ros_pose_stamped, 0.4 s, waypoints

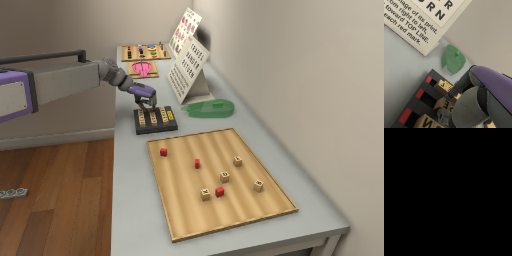R 727 423 869, 15 -6 -99, 92 -35 16, 0, tips 15 34 122, 16 64 123, 7 32 73, -8 29 66, -17 31 58. Base. Camera 329 -473 1385, 47 70 -53, 83 -55 1
pose: {position: {x: 0.7274, y: 0.4231, z: 0.8688}, orientation: {x: 0.822, y: 0.564, z: 0.043, w: 0.066}}
gripper: {position: 0.0000}
thumb: {thumb_x: 0.0152, thumb_y: 0.0338, thumb_z: 0.1217}
index: {index_x: 0.0156, index_y: 0.0645, index_z: 0.1226}
middle: {middle_x: 0.0071, middle_y: 0.0325, middle_z: 0.0728}
ring: {ring_x: -0.0077, ring_y: 0.0290, ring_z: 0.0655}
little: {little_x: -0.0172, little_y: 0.0309, little_z: 0.0585}
base: {forward: 0.0000, left: 0.0000, turn_left: 0.000}

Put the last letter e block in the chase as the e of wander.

pose: {position: {x: 0.7303, y: 0.4188, z: 0.8625}, orientation: {x: 0.824, y: 0.566, z: 0.004, w: 0.014}}
gripper: {position: 0.0009}
thumb: {thumb_x: 0.0160, thumb_y: 0.0410, thumb_z: 0.1194}
index: {index_x: 0.0164, index_y: 0.0580, index_z: 0.1217}
middle: {middle_x: 0.0071, middle_y: 0.0324, middle_z: 0.0726}
ring: {ring_x: -0.0079, ring_y: 0.0291, ring_z: 0.0638}
little: {little_x: -0.0167, little_y: 0.0310, little_z: 0.0593}
base: {forward: 0.0001, left: -0.0004, turn_left: 0.000}
